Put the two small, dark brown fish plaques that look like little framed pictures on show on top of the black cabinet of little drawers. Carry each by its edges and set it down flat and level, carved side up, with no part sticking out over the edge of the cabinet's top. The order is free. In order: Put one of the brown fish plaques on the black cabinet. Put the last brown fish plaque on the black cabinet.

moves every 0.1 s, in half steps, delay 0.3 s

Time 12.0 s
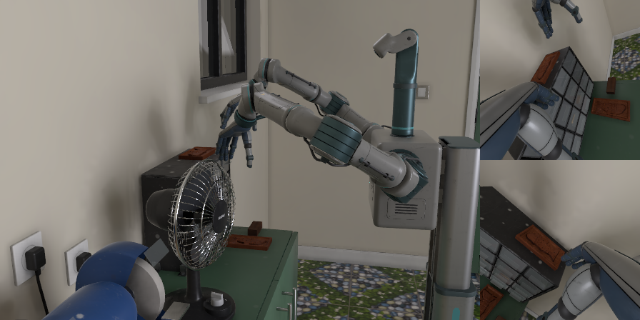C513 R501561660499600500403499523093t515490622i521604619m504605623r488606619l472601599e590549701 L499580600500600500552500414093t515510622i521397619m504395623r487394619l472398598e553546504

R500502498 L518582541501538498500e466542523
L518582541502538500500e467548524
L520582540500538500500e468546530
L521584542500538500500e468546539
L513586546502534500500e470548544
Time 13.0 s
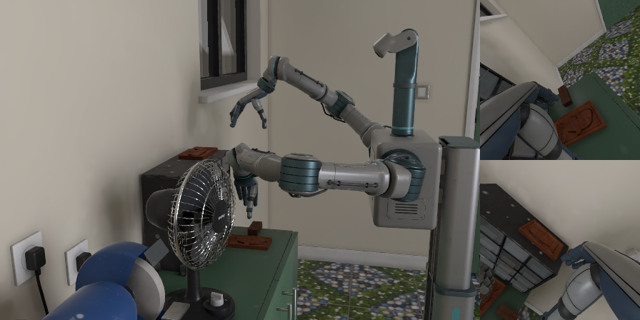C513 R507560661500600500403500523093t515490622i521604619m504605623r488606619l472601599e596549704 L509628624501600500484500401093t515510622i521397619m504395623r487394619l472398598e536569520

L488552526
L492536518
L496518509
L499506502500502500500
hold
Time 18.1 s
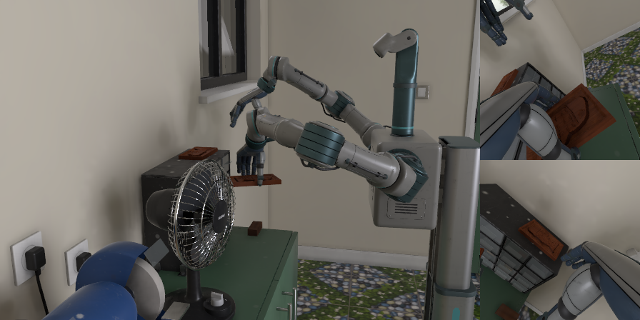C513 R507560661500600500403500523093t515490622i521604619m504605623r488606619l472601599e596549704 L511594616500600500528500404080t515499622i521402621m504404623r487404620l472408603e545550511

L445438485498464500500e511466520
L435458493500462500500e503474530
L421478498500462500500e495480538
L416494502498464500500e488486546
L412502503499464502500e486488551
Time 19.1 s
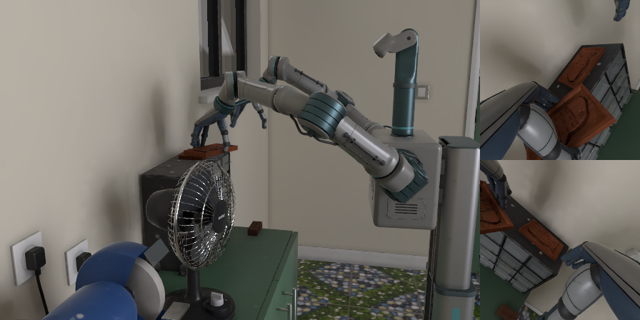C513 R507560661500600500403500523093t515490622i521604619m504605623r488606619l472601599e596549704 L476571610501600500583499444080t515499622i521402621m504404623r487404620l472407603e549536525

L435528505499474502500
L458544504499482502500
L478546501
L494538499
L500528498t501476498i500507501r500504501
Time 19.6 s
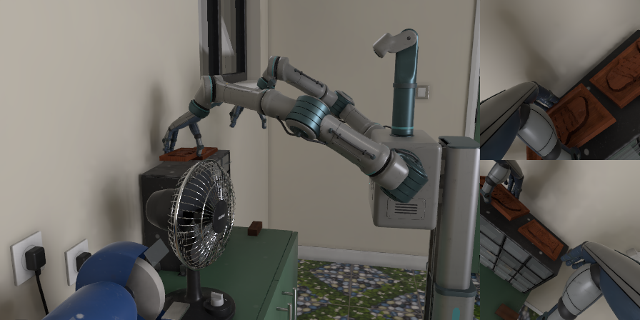C513 R507560661500600500403500523093t515490622i521604619m504605623r488606619l472601599e595549704 L456575612501600500596499471080t515499622i521402621m504404623r487404620l472407603e543539545

L501520498500500500500
L500512500
hold
hold
Lt500483499i500506501m500509500r500503500
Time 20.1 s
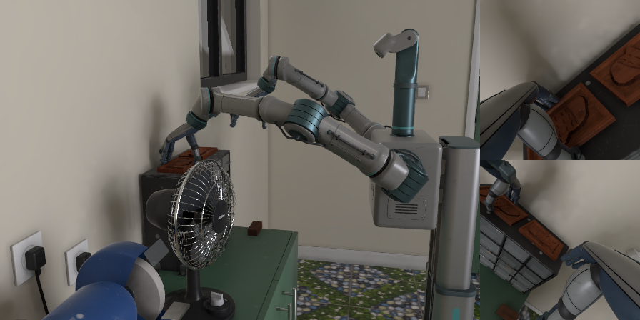C513 R508560661500600500403500523093t515490622i521604619m504605623r488606619l472601599e595549704 L454582611500600500596500474080t515498622i521402621m504403623r487403620l472407603e542542545

Lt500494500i500502500m500503500r500501500
Lt500501500i500499500m500499500r500499500l500499500
Lt500504500i500498499m500497500l500497499
Lt500506500i500496499m500495500r500495501l500496498
Lt500513500i500496499m500493500l500493496
Lt500514499i500498499m500493500r501498500l500493496
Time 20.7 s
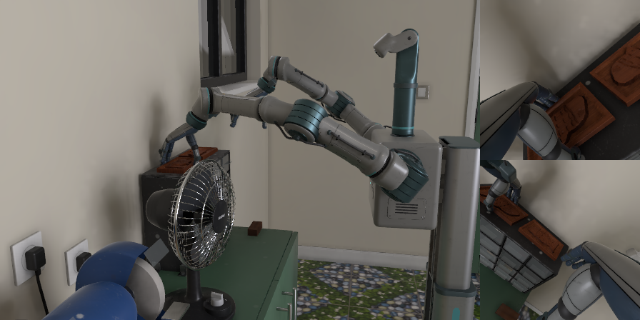C513 R508560661500600500403500523093t515490622i521604619m504605623r488606619l472601599e595549704 L454582611500600500596500474083t515499622i521400620m504401623r487402619l472407603e542542546

Lt500513499m500497501r500497499
L500506500t500504499m501499500r500497499l500498499
L498494500t500498500
L498476500t500496501
L506450501e505494505
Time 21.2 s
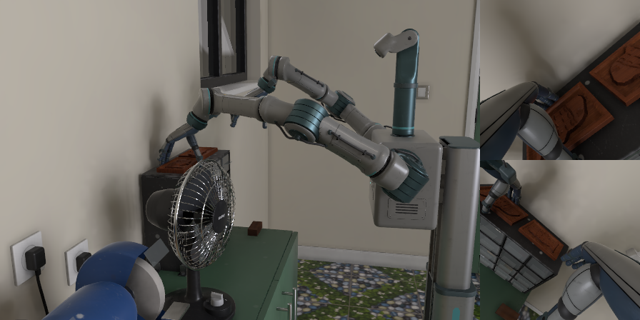C513 R508560661500600500403500523093t515490622i521604619m504605623r488606619l472601599e595549704 L454582611500600500596500474093t515514621i521397619m504395623r487396620l472398598e542542545

L520436497t500498500
L546444487
L573458480
L589476476e542454426
L595488475e544464426
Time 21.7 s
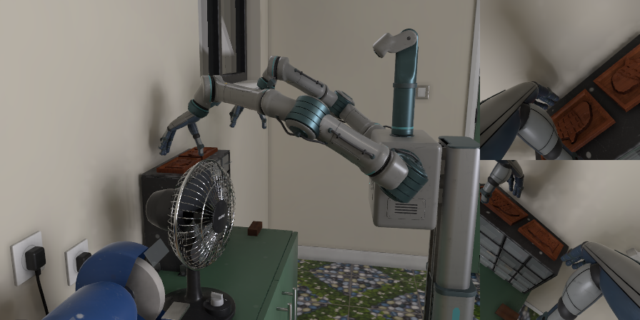C513 R507560661500600500403500523093t515490622i521604619m504605623r488606619l472601599e595549704 L456573611500600500596500474093t515511622i521396619m504395623r487394619l472398598e543540546

L593494477e544470436
L589496478e544476444
L572496483500500498500e535482457
L551498488e524490472
L525502494
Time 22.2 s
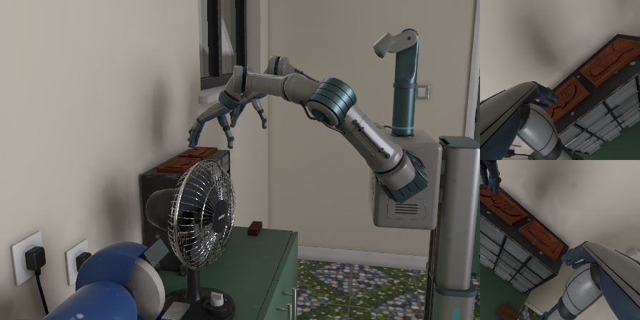C513 R507560661500600500403500523093t515490622i521604619m504605623r488606619l472601599e595549704 L481566605499600500596501473093t515510622i521396619m504395623r487394619l472398598e555528528

L508502498
hold
hold
hold
hold
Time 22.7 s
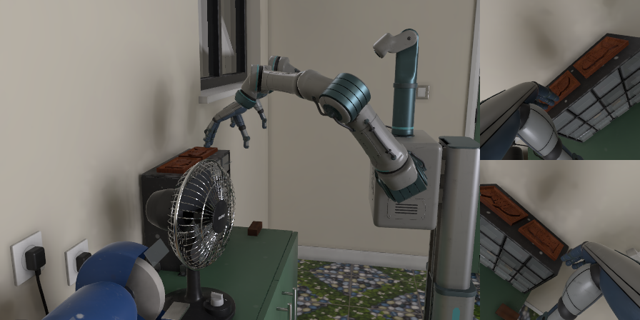C513 R507560661500600500403500523093t515490622i521604619m504605623r488606619l472601599e595549704 L490566602500600500596500474093t515510622i521396619m504395623r487394619l472398598e561526521

hold
hold
hold
hold
hold
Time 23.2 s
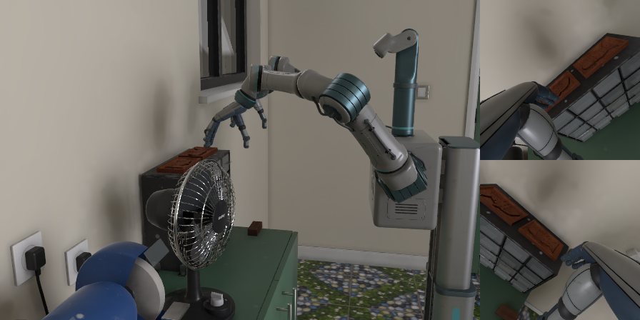C513 R507560661500600500403500523093t515490622i521604619m504605623r488606619l472601599e595549704 L490566602500600500596500474093t515510622i521396619m504395623r487394619l472398598e561526521

hold
hold
hold
hold
hold
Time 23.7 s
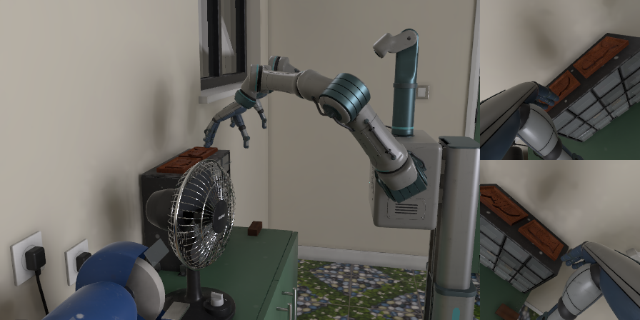C513 R507560661500600500403500523093t515490622i521604619m504605623r488606619l472601599e595549704 L490566602500600500596500474093t515510622i521396619m504395623r487394619l472398598e561526521

done
